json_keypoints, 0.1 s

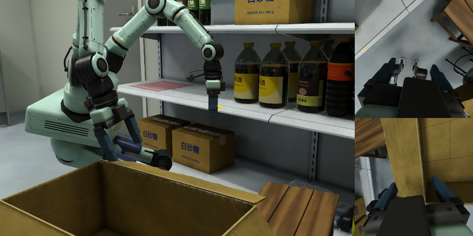R 102 -478 631, 32 1 -95, -51 -84 -18, 94. L 363 -10 617, 0 0 -100, 0 -100 0, 94. Camera 280 -1412 949, -4 97 -25, 100 3 -2
{"right": {"points": [64.2, -479.0, 744.4, 131.4, -430.0, 640.9, 72.8, -525.6, 620.4]}, "left": {"points": [363.3, -9.7, 736.6, 363.4, -66.7, 616.6, 363.3, 47.3, 616.6]}}

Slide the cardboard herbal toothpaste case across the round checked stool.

{"right": {"points": [66.2, -481.0, 725.4, 133.4, -431.2, 622.3, 74.8, -526.6, 600.9]}, "left": {"points": [363.4, -9.8, 736.6, 363.5, -66.8, 616.6, 363.5, 47.2, 616.6]}}
